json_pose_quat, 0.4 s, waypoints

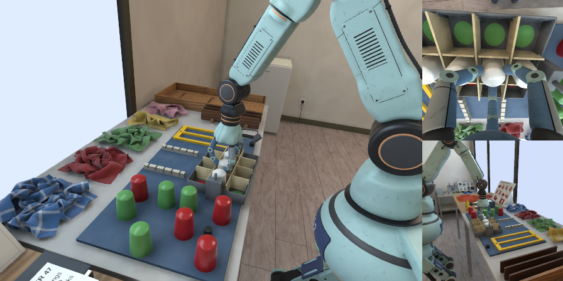R 367 -125 881, 0 0 -100, 52 85 0, 38, tips 0 -27 146, 24 14 146, -23 13 146. Base. Camera 265 562 1331, 20 -86 -47, -96 -26 8
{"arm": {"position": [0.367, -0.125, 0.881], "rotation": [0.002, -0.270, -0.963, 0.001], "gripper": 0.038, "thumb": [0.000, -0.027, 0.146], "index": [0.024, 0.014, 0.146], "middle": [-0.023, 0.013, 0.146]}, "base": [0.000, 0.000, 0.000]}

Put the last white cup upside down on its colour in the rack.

{"arm": {"position": [0.368, -0.125, 0.882], "rotation": [0.001, -0.270, -0.963, 0.002], "gripper": 0.051, "thumb": [0.000, -0.033, 0.146], "index": [0.030, 0.018, 0.146], "middle": [-0.029, 0.017, 0.146]}}
